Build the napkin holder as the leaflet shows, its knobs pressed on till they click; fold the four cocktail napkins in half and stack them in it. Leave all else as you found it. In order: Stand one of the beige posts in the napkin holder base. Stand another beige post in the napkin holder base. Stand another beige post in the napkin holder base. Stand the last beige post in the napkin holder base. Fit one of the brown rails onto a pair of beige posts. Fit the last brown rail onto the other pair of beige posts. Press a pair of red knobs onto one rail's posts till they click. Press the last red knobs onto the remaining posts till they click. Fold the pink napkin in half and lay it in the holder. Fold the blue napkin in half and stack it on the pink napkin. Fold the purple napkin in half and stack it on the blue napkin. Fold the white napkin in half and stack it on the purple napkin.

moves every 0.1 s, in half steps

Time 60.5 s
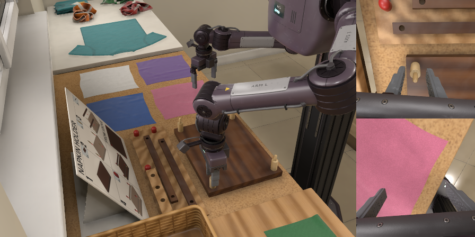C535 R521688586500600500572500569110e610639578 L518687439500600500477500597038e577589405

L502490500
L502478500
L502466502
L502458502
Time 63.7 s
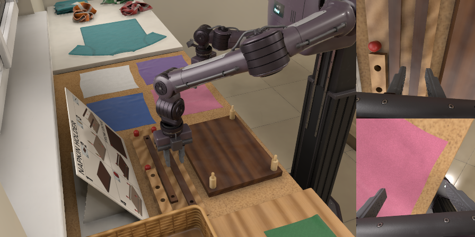C535 R521688587500600500572500569110e610639578 L489690462500600500595500533035e547583434

hold
L502498500
hold
L502504502
L504512500
L504520500
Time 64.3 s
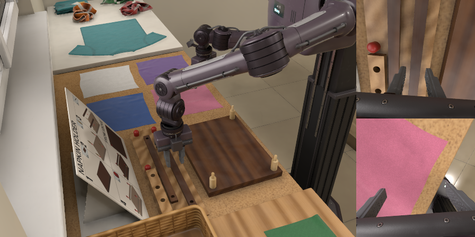C535 R521688587500600500572500569110e610639578 L490692462500600500595500532035e547584435

L502530500
L502532500
L502524498
L502512500
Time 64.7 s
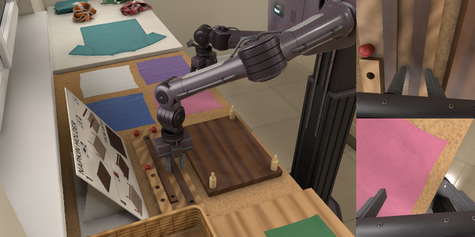C535 R521688587500600500572500569110e610639578 L490698462500600500595500533035e547588437

L502504500
hold
hold
L502498500500500500465
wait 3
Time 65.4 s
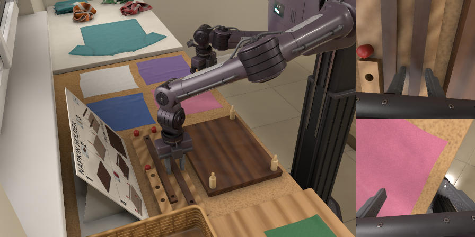C535 R521688587500600500572500569110e610639578 L489699462500600500595500532035e547589438

hold
hold
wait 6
L504498498
hold
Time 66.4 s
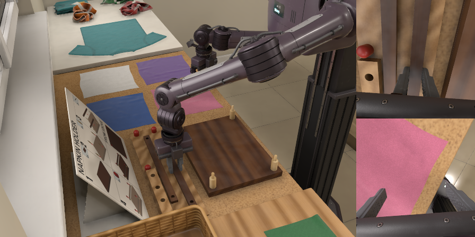C535 R521688587500600500572500569110e610639578 L490699462500600500595500532021e547589438

hold
hold
L502484500
L504468500e500476490
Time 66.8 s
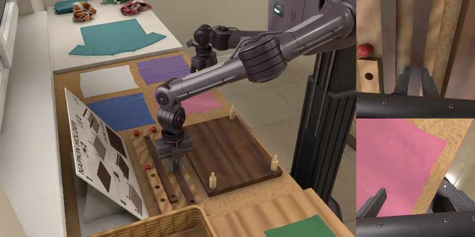C535 R521688587500600500572500569110e610639578 L490698462500600500595500532021e547588437

L506452500e500466484
L510442504e503464482
L524430511
L541428519
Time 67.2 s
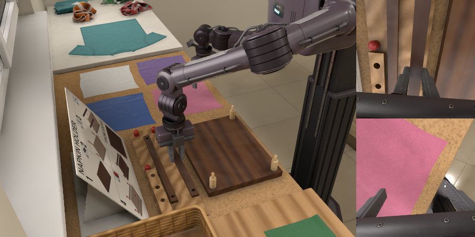C535 R521688587500600500572500569110e610639578 L492685463500600500595500533021e549579431

L557444526
L567462530
L573478532
L579490534500502500500e513494480
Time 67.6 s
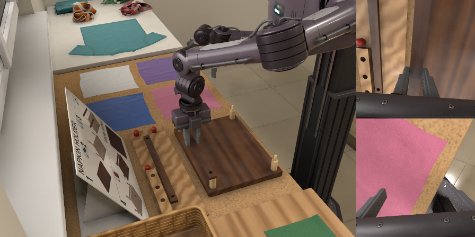C535 R521688587500600500572500569110e610639578 L504676469499600500595501533021e553575423

L581496536e512496484
L581498536e510506488
L581500534e508506490
L579502534
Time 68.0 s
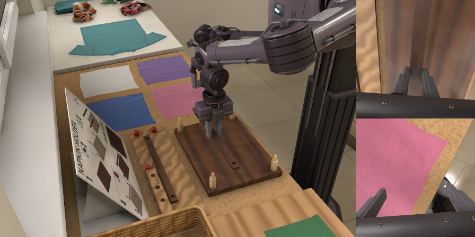C535 R521688587500600500572500569110e610639578 L524676478499600500595501532021e556575420

L579500534
L579500534
L581502534
L579504532
